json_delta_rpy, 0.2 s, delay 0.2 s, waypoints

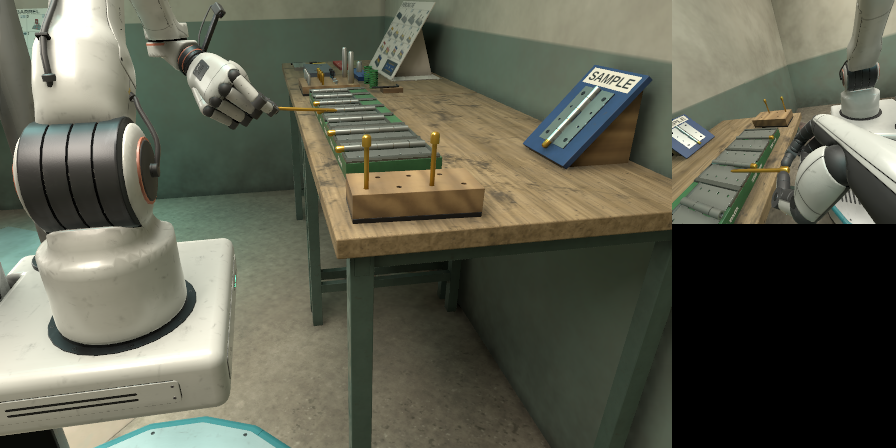R 278 446 904, 78 -4 -62, -1 -100 6, 0, tips 24 51 154, 26 79 156, 9 64 89, -14 61 80, -31 60 72. Base. Camera 248 -527 1118, 13 89 -43, 99 -16 -2

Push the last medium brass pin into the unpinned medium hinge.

{"arm": {"position": {"x": -36.5, "y": 65.4, "z": -30.6}, "rotation": {"roll": 2.9, "pitch": -5.5, "yaw": -2.0}, "thumb": {"thumb_x": 2.1, "thumb_y": 11.2, "thumb_z": -5.2}, "index": {"index_x": 2.0, "index_y": -10.5, "index_z": -5.7}, "middle": {"middle_x": 0.0, "middle_y": 0.0, "middle_z": -0.1}, "ring": {"ring_x": -0.3, "ring_y": -0.4, "ring_z": 0.1}, "little": {"little_x": 0.5, "little_y": 0.0, "little_z": 0.0}}, "base": {"forward": -0.2, "left": 0.0, "turn_left": 0.0}}
